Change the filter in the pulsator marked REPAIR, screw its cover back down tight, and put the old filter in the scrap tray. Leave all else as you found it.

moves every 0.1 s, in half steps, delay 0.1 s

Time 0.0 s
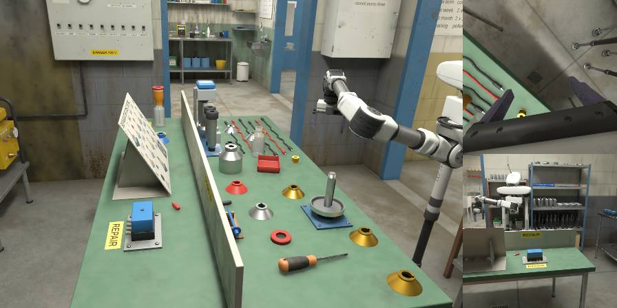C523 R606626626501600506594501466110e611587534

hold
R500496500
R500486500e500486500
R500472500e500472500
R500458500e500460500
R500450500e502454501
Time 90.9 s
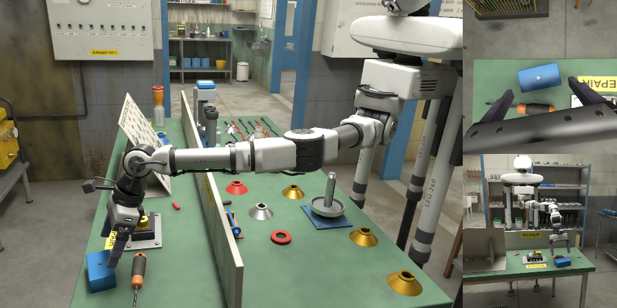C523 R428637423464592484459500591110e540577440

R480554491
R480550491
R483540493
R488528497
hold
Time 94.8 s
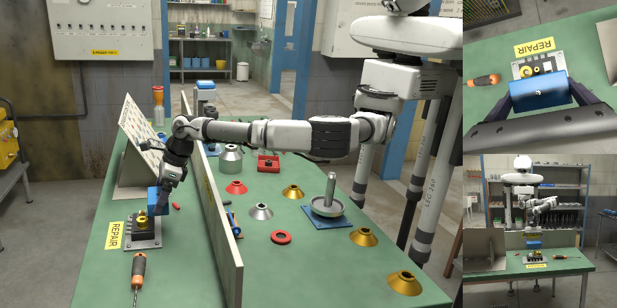C523 R448630469462592493480500598100e550566432

R483500495
R465498493
R451500491
R449504491
R464520495
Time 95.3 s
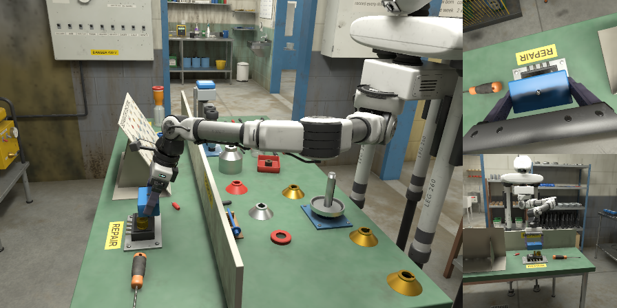C523 R441630468462592493480500598100e546567435

R486536498
R498538499
R500528500499502502500
R500518500
R500512500
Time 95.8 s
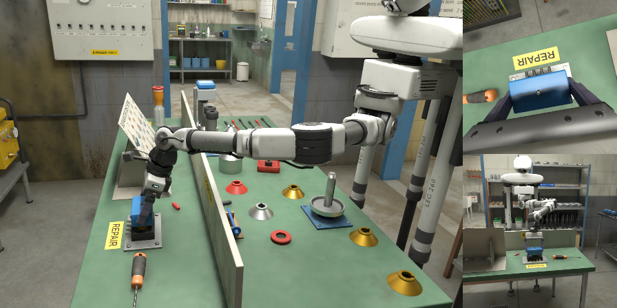C523 R437638467462592493481500598100e543572437

R500508500
R500506500
hold
R499502502
R500504500
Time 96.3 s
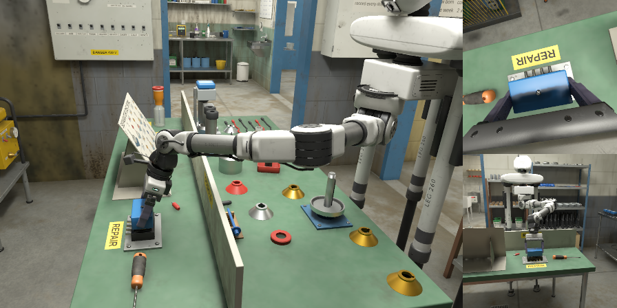C523 R437640467462592493481500598100e543573437

R500504500
hold
R500502500
R500508500
R500514500
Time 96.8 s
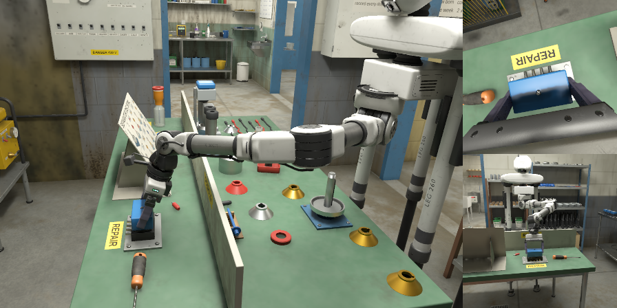C523 R437641467462592493481500598100e543573437

R500510500
hold
hold
R502504501500500500510
hold
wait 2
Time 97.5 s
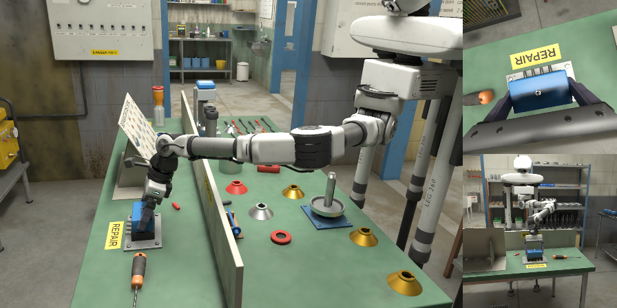C523 R438642467461592493481500598107e543574437

R502492501
R508478500
R516458502
R526438505
R530426497505486497492
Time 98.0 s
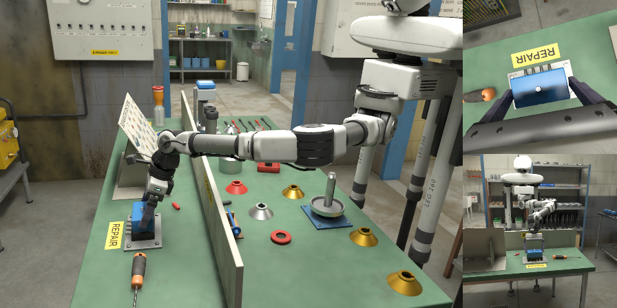C523 R439638467461592493481500598110e544572436

R530426481511462490500
R521444460514438487474
R508470440514424485500
R498494429514416485465
R492502428512412487500
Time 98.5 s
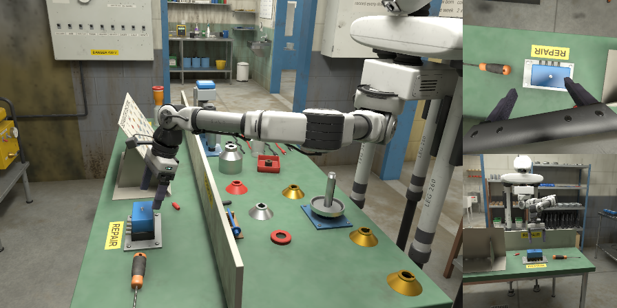C523 R445623462470595489452495587094e546563436

R492506430505412489483
R492506430501412490500
R494516430498412493500
R495534433495416495500
R498544446493432496500
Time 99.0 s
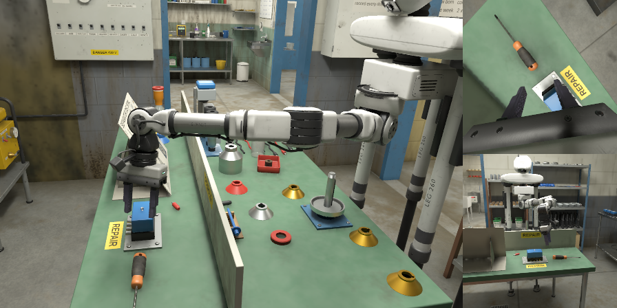C523 R443625442494598480402498519056e537565445

R500542467494458498500
R502530484496480499500
R502514494498492499500
hold
hold
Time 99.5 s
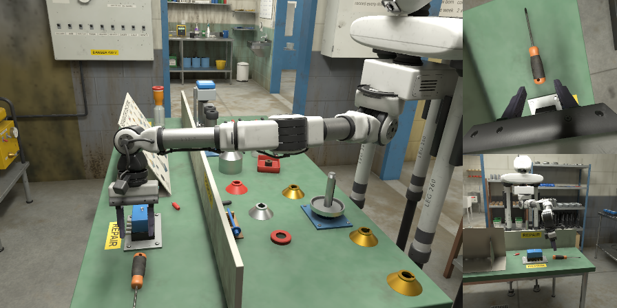C523 R443633434504597477401500483056e531571451

R502514494500502500497
R503530488500502500495
R505548481
R506556477498502499500
R508562477
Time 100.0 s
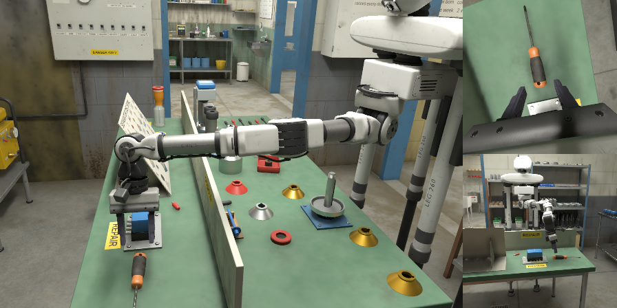C523 R444639432504597477401500484056e532573450

R505560483499502502495
R504548486
R501532490
R501516496
hold
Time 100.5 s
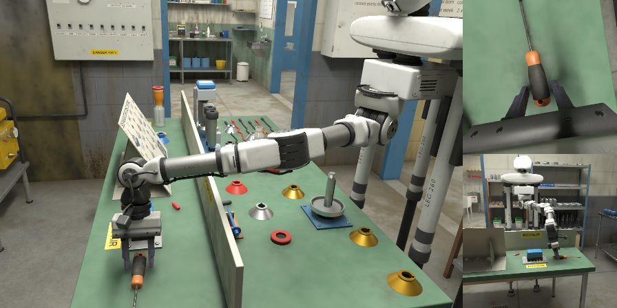C523 R445652427504597476401500485046e532580449

hold
R500498500500500500495
hold
hold
hold
R498500499500500500495
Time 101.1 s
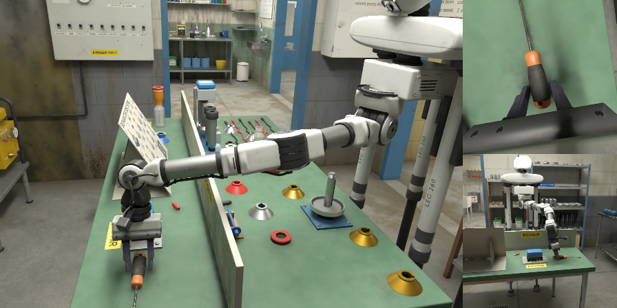C523 R445653427503597476401500485041e532581449

hold
R500500500500500500495
hold
R500500500500502500495
hold
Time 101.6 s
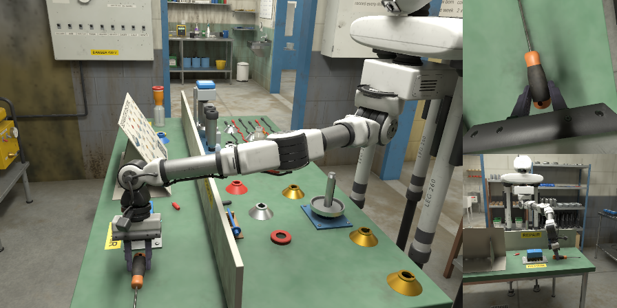C523 R445653427503597476401500485033e532581449

R500500500500500500500
hold
hold
R501484504
R500464508501502498500
R499438512501512496500
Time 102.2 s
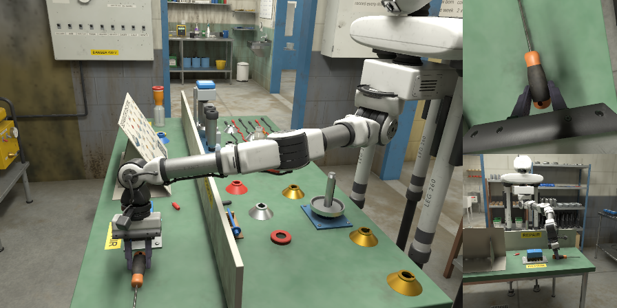C523 R445651428503597476401500486033e532580449

R502424515502528492500
R511424507504554485500
R519438497506576479500
R526456488507588475500
R529464485509590475500
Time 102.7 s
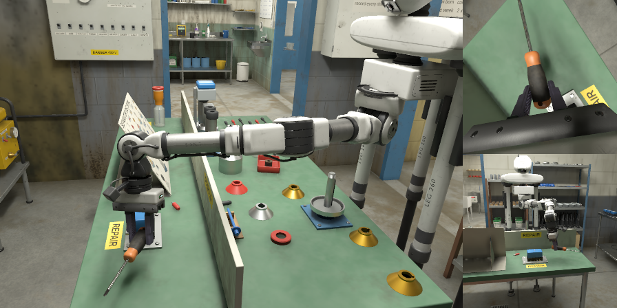C523 R447634429505597477405512529033e534571447

R531472485509590475500
R531474483508590477500
R533478484510590478500
R532480482511590476500
R531482483511592476500
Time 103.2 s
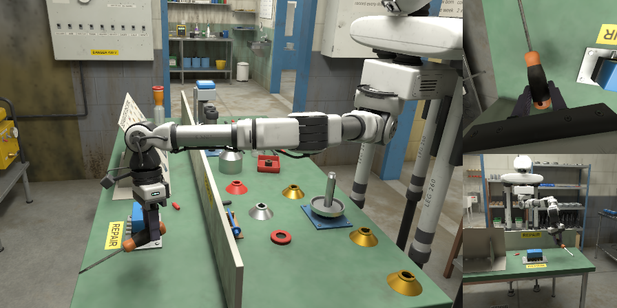C523 R456627425508598479460522589033e541566440

R533482484512592478500
R536480483514590479500
R536480481514590479500
R539478479514588479500
R538480481513582481500
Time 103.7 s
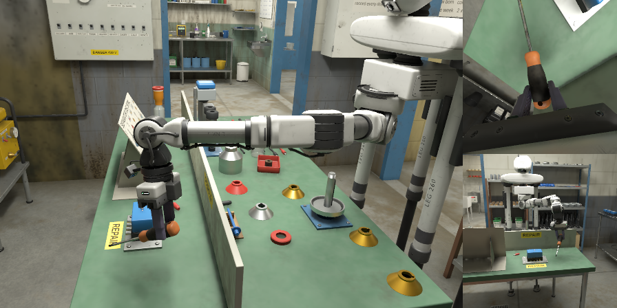C523 R464622420512598482541512590033e547563435

R526494495510568486500
R510516511509552490500
R488538528506528493500
R474546537503510497500
R470534534503502503500
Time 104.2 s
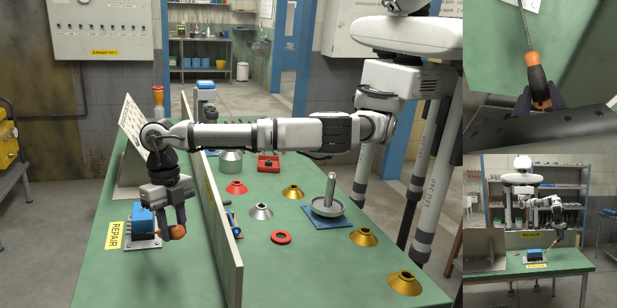C523 R467625422514598483578500563033e551563432

R476514529510500509500
R478486527523500521500
R477466531535500530500
R475456531543498534500
R472456536545500535505
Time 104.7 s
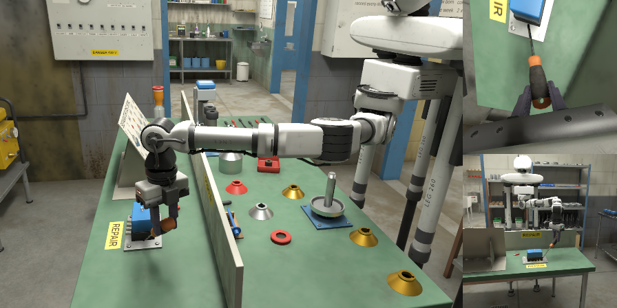C523 R461624430499600501578501563032e551567431

R467458539543500534500
R467462539541500534500
R475470533534500528500
R484480523524500519500
R490490514514500510500
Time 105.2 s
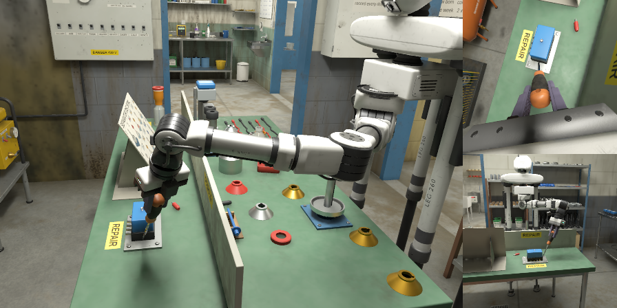C523 R454615438473591533577501563032e559573425

hold
hold
hold
R502488499
R506470493
R515440481
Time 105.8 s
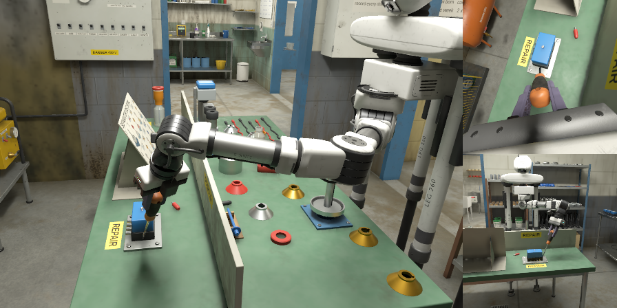C523 R453614439470589536577500563031e560575424

R522420473501498498500
R521412477505478489500
R514420487510452478500
R502436507513428466500
R492452523515414460500
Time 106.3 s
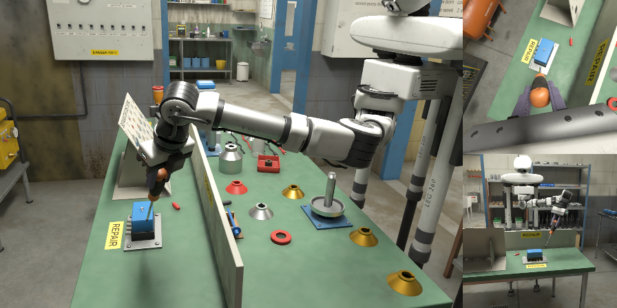C523 R457595435471589535566492575031e562564425

R485470533515408458500
R483480533515404460500
R483488533512402464500
R485490533509402465500
R485494533509402467500
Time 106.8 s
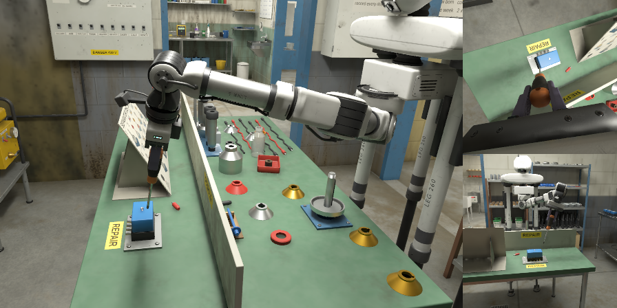C523 R455587441478594527494471596031e555553432

R486496531508400469500
R486498531506398470500
R486498531505398472500
R486498531503398474500
R486498531502398476500
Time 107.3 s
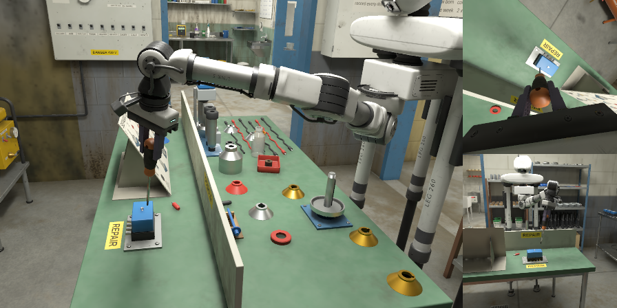C523 R450586451486598516412480543031e548545441

R485500533499398479500
R483502535497396481500
R482504539496396482500
R481504540496398484500
R480504542493404488500
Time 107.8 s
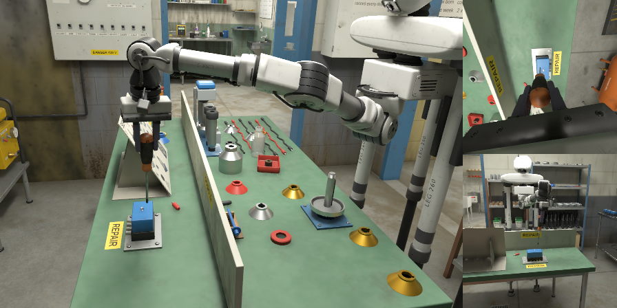C523 R446586459494600507411498455031e539542453

R478502544492414490500
R482498539494436492500
R486496529497458497500
R493496517498480499500
hold
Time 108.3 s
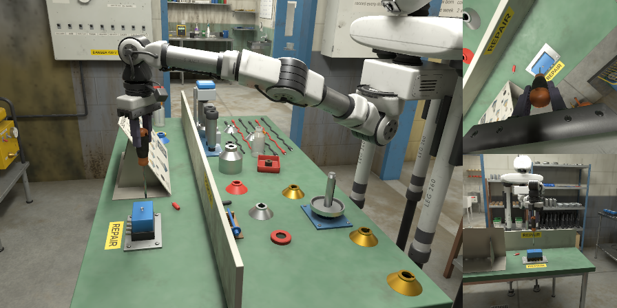C523 R441587470500600500458500409031e531542466

hold
hold
R496508491500500500490
R494516484
R492522483
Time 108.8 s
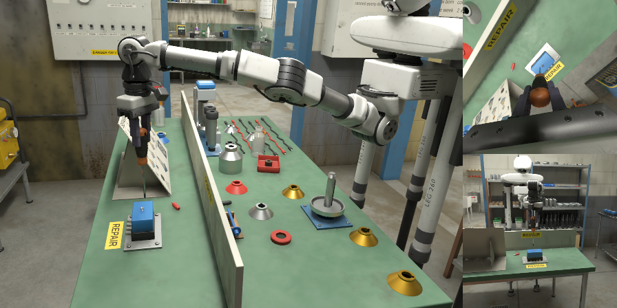C523 R441587469500600499460499408031e530543467

R491524485
R494522492
R496518499
R498514501
R500512500
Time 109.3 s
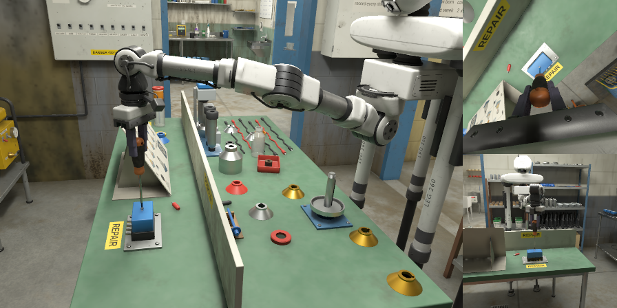C523 R439593467500600499460499408031e529546466

hold
hold
hold
R498506499500544500500
R501508498500588500500
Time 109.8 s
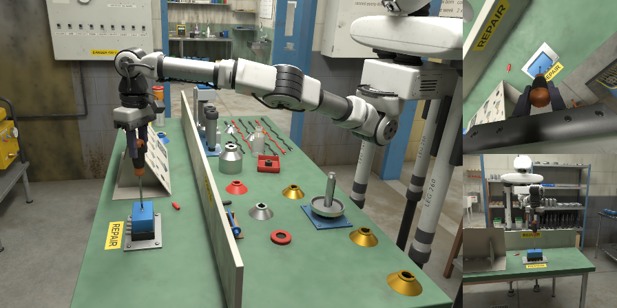C523 R439593467500600500458500409031e529546466

R499508498500612500500
R499508498500614500500
R498508499500614500500
R498506499500614500500
R498506499500614500500
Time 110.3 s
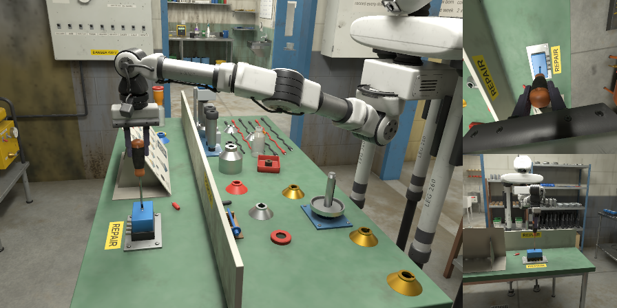C523 R439594467499600500401499484031e529548465

R496506499500614500500
R498506499502614501500
R498506501500614500500
R498506501500614500500
R498506501500614500500
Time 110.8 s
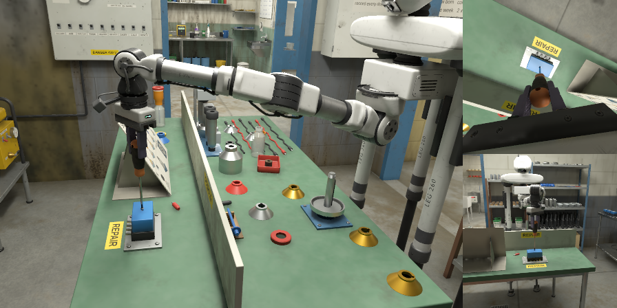C523 R439594467500600500433500574031e528550464

R498504501502614501500
R498504501502608501500
R498504501500570500500
R499504502500528500500
hold
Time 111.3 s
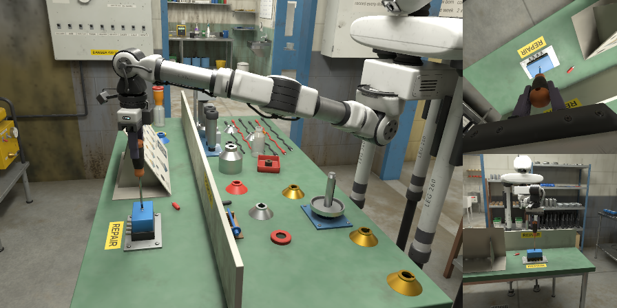C523 R438594467500600500507500600031e527552465

hold
R500506500502546501500
R500506500502590501500
R500506500500612500500
R499506502500614500500
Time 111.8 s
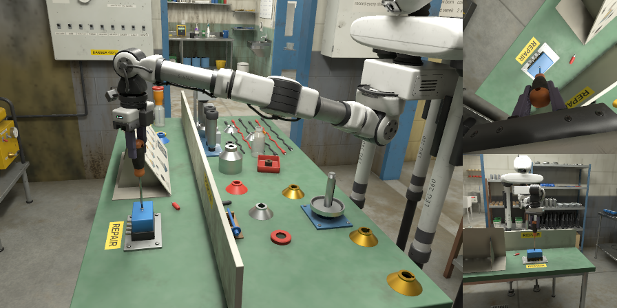C523 R439594467500600500546500589031e527552464

R499506502500616500500
R500506500501616498500
R500506500501614498500
R500506500500614500500
R502506501500616500500
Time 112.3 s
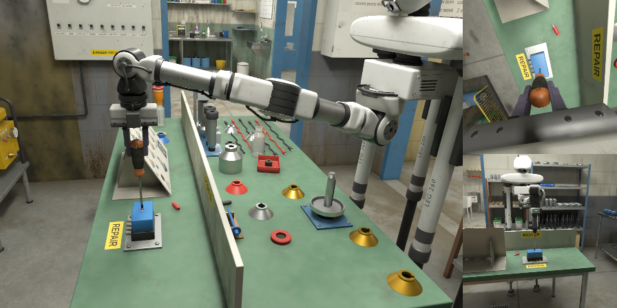C523 R439594467500600500598500517031e527554465

R500506500502616501500
R500506500500614500500
R500506500500614500500
R500506500500616500500
R501506498500608500500
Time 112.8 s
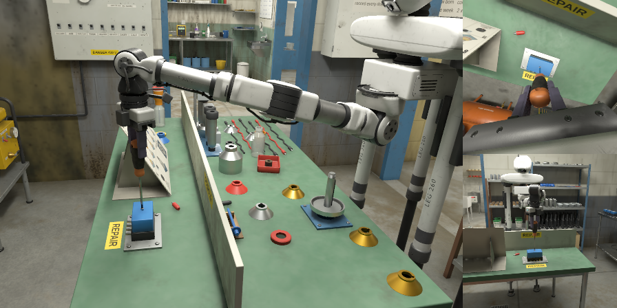C523 R439594467500600500559500419031e527554463

R500498500500570500500
R498490499500520500500
R498490499500458500500
R499494502500408500500
R500498500500382500500
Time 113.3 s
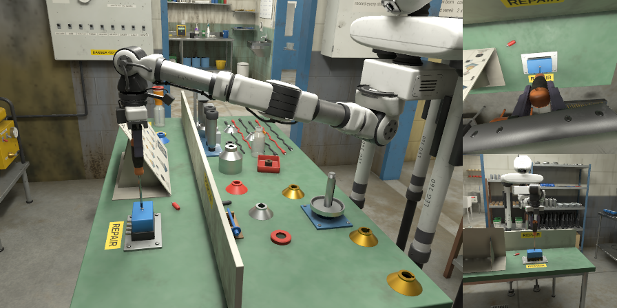C523 R439593467500600500542500409031e527554464

R498498499500378500500
R498498499500376500500
R498498501500376500500e498488508
R500500500500378500500
R501500498500378500500
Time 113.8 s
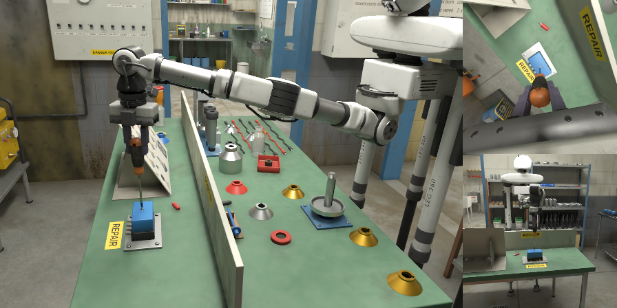C523 R438593467500600500600500496031e527553465

R501500498501376498500
R499500498499376498500
R498500499498376499500
R500500500498378499500
R501498498500378500500
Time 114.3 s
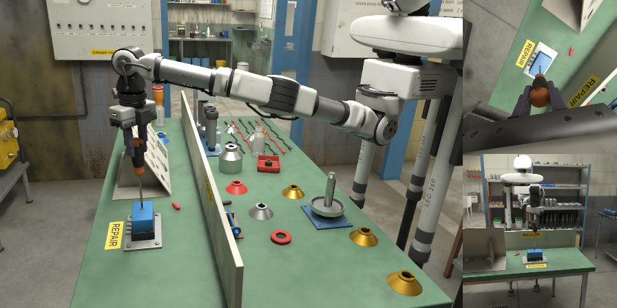C523 R438593467501600500549499587031e527552466

R501498498500376500500
R501500498498376499500
R502500499498376499500
R502500499498376499500
R502500499500376500500
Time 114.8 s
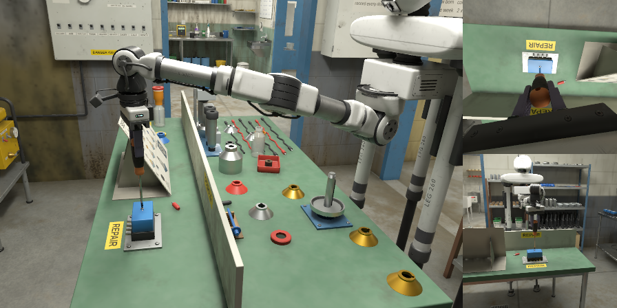C523 R439593467500600500445500583031e527551465

R502500501500378500500
R502498501500378500500
R501498502500376500500
R502500501499384498500
R502510501499426498500
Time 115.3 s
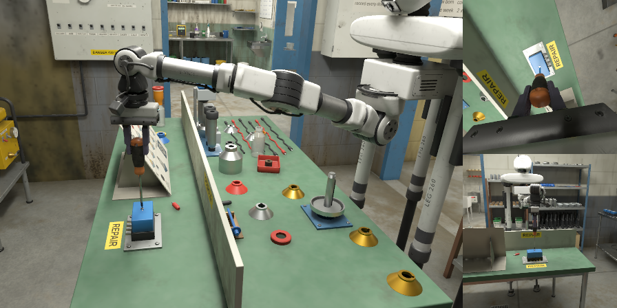C523 R439593467499600500401499489031e529549464

R499516502500470500500
R501514498
hold
hold
hold
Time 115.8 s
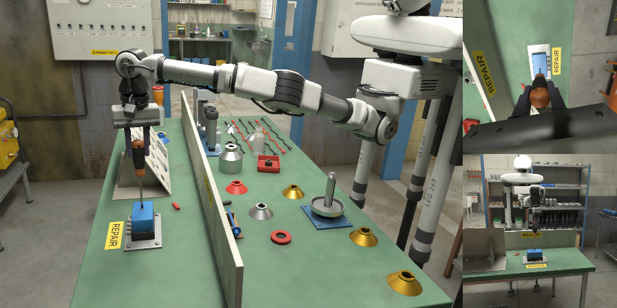C523 R439594467499600500406499467031e529549464

R498508499501550498500
R498508499500598500500
R498508499500624500500
R498508499500626500500
R496508499501626498500
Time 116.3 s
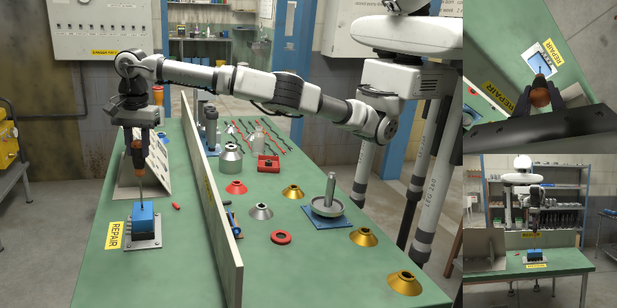C523 R439594467499600500405499531031e529550464

R496506499500626500500
R498506499502626501500
R498506499502626501500
R498506501500626500500
R498506501500626500500
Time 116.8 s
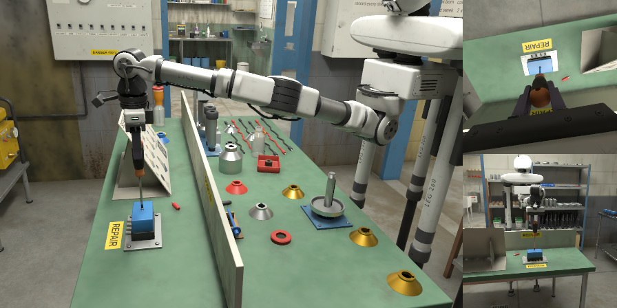C523 R439594467500600501473499596031e528552464

R499506502500624500500
R499506502502624501500
R500506500502626501500
R500506500502626499500
R499506502501626498500
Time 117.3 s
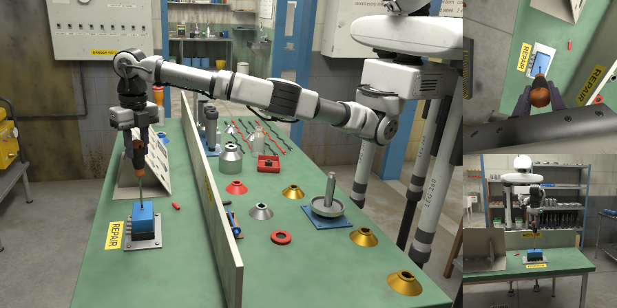C523 R439594467500600500581500559031e527553464

R499506502500626500500
R502506501500626500500
R502506499502626501500
R501506498502626501500
R500506500500626500500
